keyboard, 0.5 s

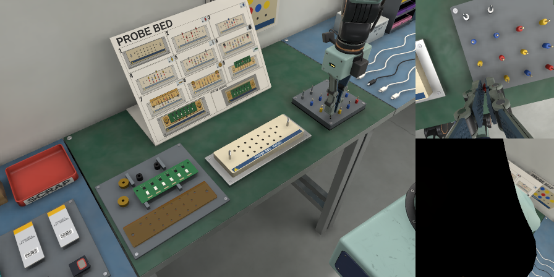R 308 627 701, 0 100 0, 83 0 57, 6. Base. Camera 690, -4 72 69, 100 5 0

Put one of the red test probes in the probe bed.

> a80 r43 s31 x6
